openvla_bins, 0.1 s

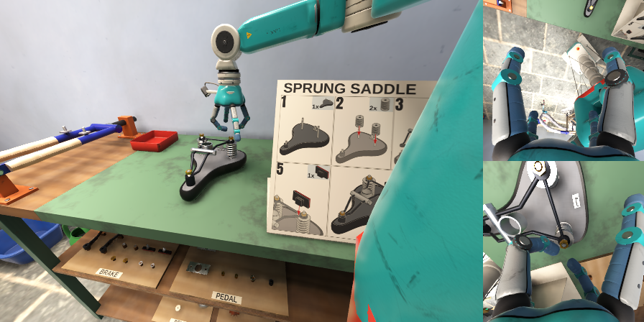R -32 -92 489, 0 88 47, 97 -12 22, 20, tips 0 -17 111, 92 0 111, 0 17 111, -91 0 113. L -252 -286 6, 0 88 48, 66 -36 66, 126, tips 0 73 123, 73 0 123, 0 -73 123, -73 0 123. Base. Head -49 29. Camera 277, 0 -88 -48

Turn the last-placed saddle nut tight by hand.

128 128 128 128 128 128 40 128 128 128 128 128 128 128 128 128 128 128 128 128 128 128 128 128 128 255 128 128 128 128 128 128 128 128 128 128 128 128 128 128 128 128 128
